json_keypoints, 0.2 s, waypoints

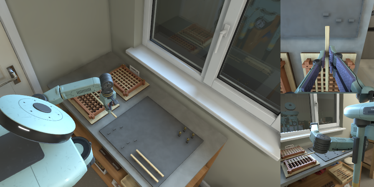R 538 267 99, 0 0 -100, -99 -14 0, 9. Base. Camera 141 -542 1250, 41 52 -75, 81 -58 4
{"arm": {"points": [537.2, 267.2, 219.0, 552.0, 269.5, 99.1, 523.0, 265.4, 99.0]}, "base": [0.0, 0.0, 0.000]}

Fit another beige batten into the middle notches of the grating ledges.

{"arm": {"points": [527.6, 319.8, 218.0, 537.6, 323.0, 98.1, 517.8, 320.1, 98.0]}, "base": [0.1, 0.1, 0.000]}
